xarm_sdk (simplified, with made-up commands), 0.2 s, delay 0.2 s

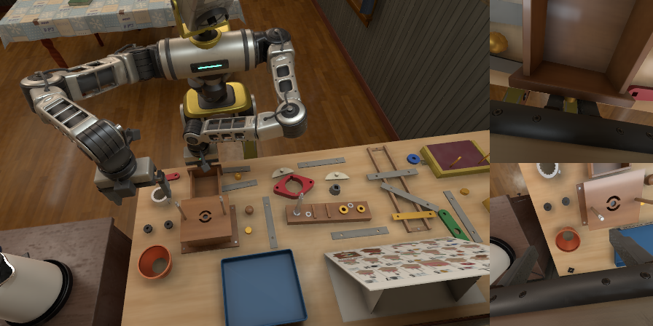R 501 -203 270, 0 0 -100, 0 100 0, 110. L 289 -74 33, 0 0 -100, -4 -100 0, 18. Base. Camera 838 21 827, -57 5 -82, 15 99 -4
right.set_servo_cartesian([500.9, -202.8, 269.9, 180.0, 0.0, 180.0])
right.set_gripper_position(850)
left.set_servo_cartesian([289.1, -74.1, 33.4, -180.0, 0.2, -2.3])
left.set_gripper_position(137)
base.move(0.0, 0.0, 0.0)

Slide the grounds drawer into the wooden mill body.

left.set_servo_cartesian([294.2, -79.1, 33.1, -180.0, 0.2, 0.7])
left.set_gripper_position(0)
